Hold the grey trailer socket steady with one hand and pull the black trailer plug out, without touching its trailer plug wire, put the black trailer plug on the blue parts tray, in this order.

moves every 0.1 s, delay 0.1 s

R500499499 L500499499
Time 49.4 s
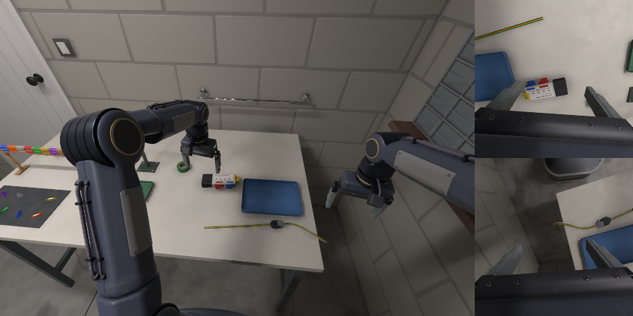C542 R581631337500600500404500529110e585544264 L468639388500600500404500529110e446553317

R499501500500501501500 L503500497500502500500
R496505502499504503493 L509500494501504499494
R493509505498507505500 L516501490502507498500
R491512508497509507486 L522502487502510498483
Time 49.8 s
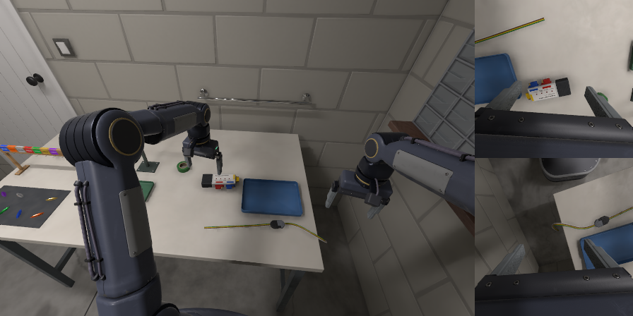C542 R580632338497600499405498532103e585544265 L470639386501600501405501532110e446552317

R489515509497511508500 L528504484502514497500
R487517510496513509483 L531505482502515497475
R486519511496514510500 L533506481502516497500
R486519510496514511480 L533506481503516497487
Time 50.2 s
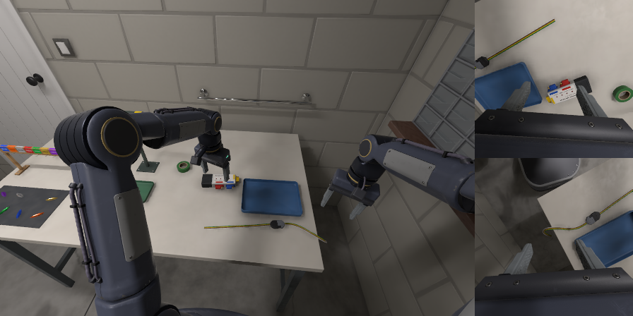C542 R575639342484599495413489548073e586548272 L482642380505600503414503550080e447550314

R485519510496514511500 L534507480503516496500
R485519509496514510479 L532508481502515496485
R484519510496514510500 L533510481502516496500
R485519509496514511500 L533511482503516497500
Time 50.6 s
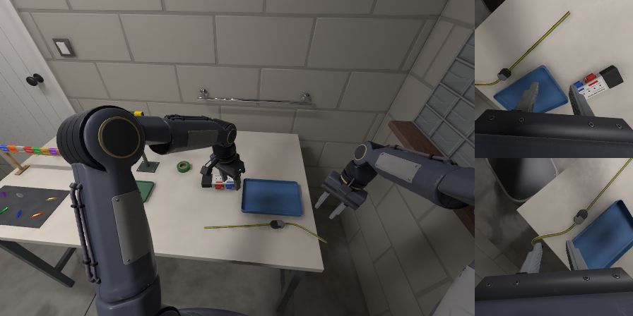C542 R568648347468595493428480566038e588554280 L496645372511599505428505569052e449549313

R485519508496514511500 L532512482503516497500
R485519508496515510500 L532513482503516497500
R485519508497514510500 L531515483502516496500
R485519507497514510500 L530517484502516496500
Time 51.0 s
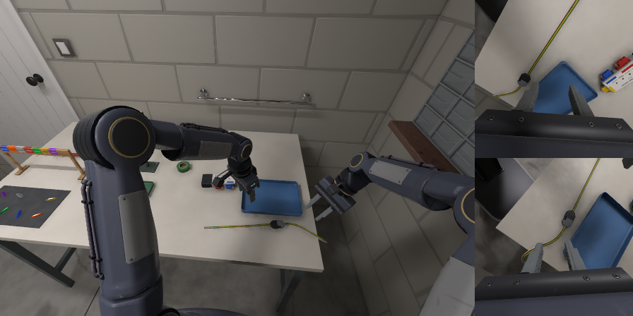C542 R562656351453588496446476581038e590561286 L510651365517598506447504584052e452550315

R484520506496514510500 L529520485503516496500
R485519506496514510500 L527521486503516497500
R485519506496514511500 L525524487502516497500
R485520505496514511500 L523528489502516496500
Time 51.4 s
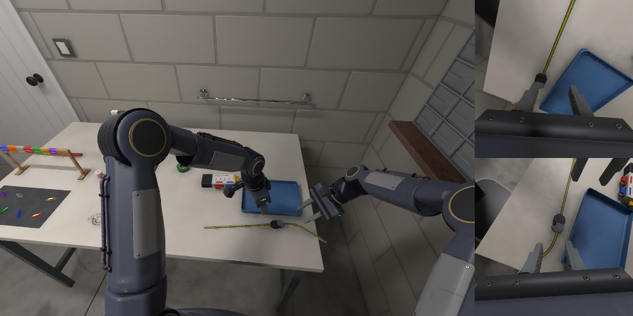C542 R555665354440580502468474591038e594567291 L522660359523597504468503595052e457554320

R486518505497513509500 L519528492502514496500
R487516504497512508500 L514526494502513497500
R489512502497509507500 L509521496502511498500
R492510501498507506500 L506517497502508498500
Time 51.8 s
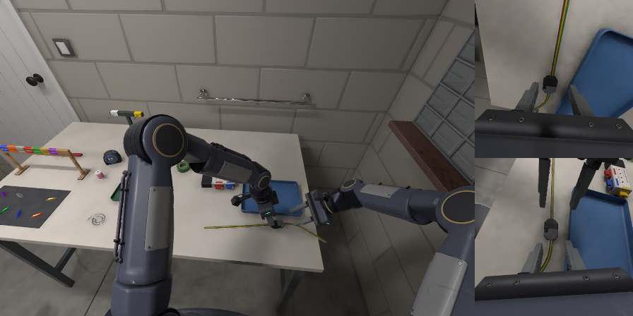C542 R550672356431572509489477597038e598575294 L530672356527596502489501599052e462562327

R495505501499505503500 L503511498501505498500
R498502500500502501500
L500500500
L500499500
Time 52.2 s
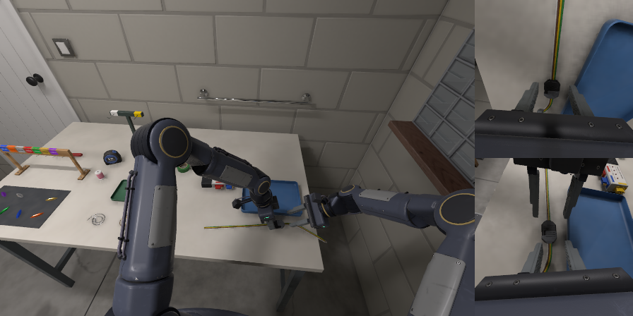C542 R548675356429569512495478597038e599578295 L531676356529596501495500600052e462565330

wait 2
L499499499
R499499498
L499499499
hold
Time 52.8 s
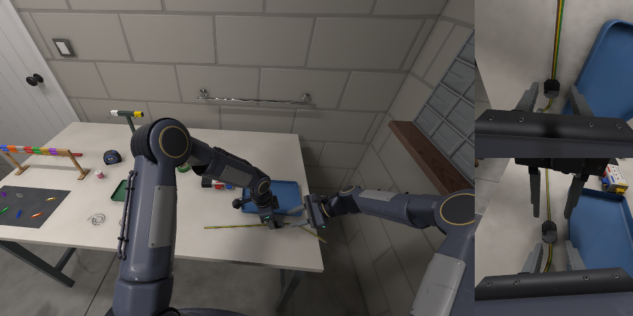C542 R548675356429569512495478597038e599578295 L531676356529596501495500600052e462565330

L499499499
hold
R498499499 L500499499
R492498498 L503500498
R485498497 L506501497
R481501497 L506504497501500500500
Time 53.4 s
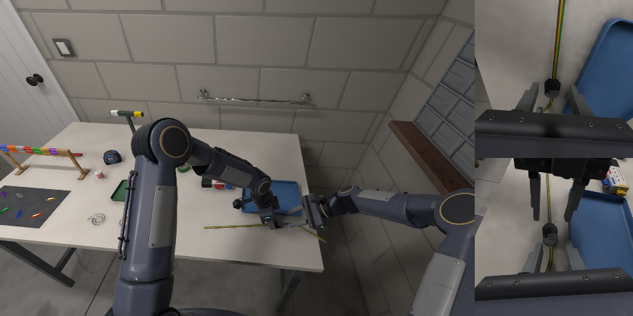C542 R546674356429569512495478597038e599578295 L532676355529596501495501600052e463565330

R481505496 L506507498
R486509497 L505509498
R494510499 L504508499500500500492
R498509499 L502507499
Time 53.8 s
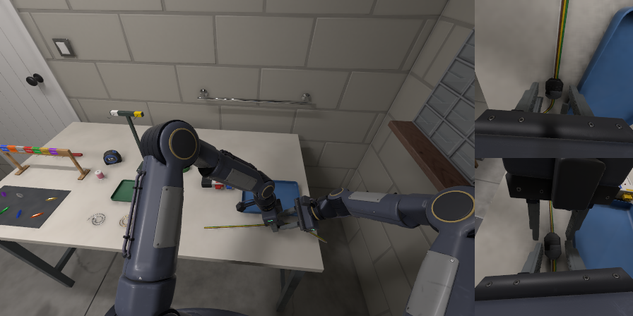C542 R539677355429569512495478597038e597578297 L534679355529596502495500600052e466567331

R500507499 L501506499
R500505499 L501504499
R500506499500500500482 L501502500500500500475
R500510499
